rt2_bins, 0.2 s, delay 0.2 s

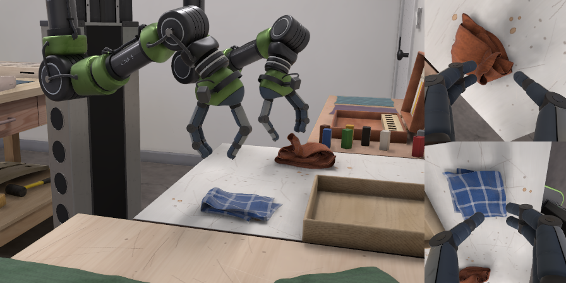R 488 -152 928, 0 0 -100, -91 -41 0, 32, tips 0 -25 146, 12 24 147, -12 24 147. L 425 181 905, 24 13 -96, -37 -91 -21, 55, tips 0 37 145, 12 -36 146, -12 -36 147. Base. Camera 1081 -847 1160, -64 73 -23, 75 66 1

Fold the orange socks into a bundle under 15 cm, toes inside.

0 128 128 128 128 128 128 190 128 128 128 128 128 128 128 128 128 128 126 113 127 138 128 142 128 128 128 128 128 128 128 128 128 128 128 128
